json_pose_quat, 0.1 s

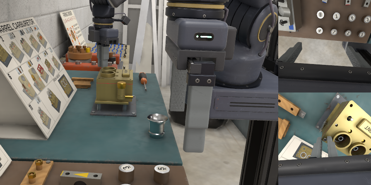R 418 -93 907, 0 0 -100, -64 77 0, 12. L 260 587 989, 0 0 -100, 0 -100 0, 110. Base. Camera 331 936 1128, -4 -95 -30, -100 3 5
{"right": {"position": [0.418, -0.093, 0.907], "rotation": [0.000, 0.337, -0.941, 0.000], "gripper": 0.012}, "left": {"position": [0.260, 0.587, 0.989], "rotation": [0.000, 1.000, 0.000, -0.001], "gripper": 0.110}, "base": [0.000, 0.000, 0.000]}

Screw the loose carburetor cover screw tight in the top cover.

{"right": {"position": [0.418, -0.092, 0.903], "rotation": [0.000, 0.335, -0.942, 0.000]}, "left": {"position": [0.260, 0.587, 0.988]}}
